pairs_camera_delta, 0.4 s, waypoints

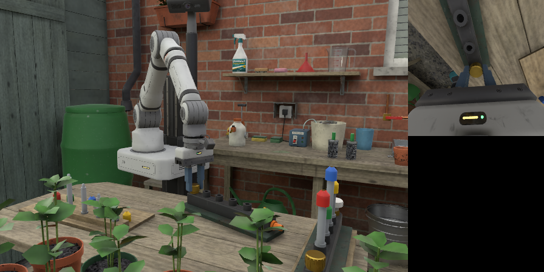R -29 153 1012, 0 99 15, -81 9 -58, 30. Camera 373, 1 -99 -15

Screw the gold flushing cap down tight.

position x=-1 y=+0 z=+0 rotation rx=+0.2 ry=-16.3 rz=-1.9 grip=+15
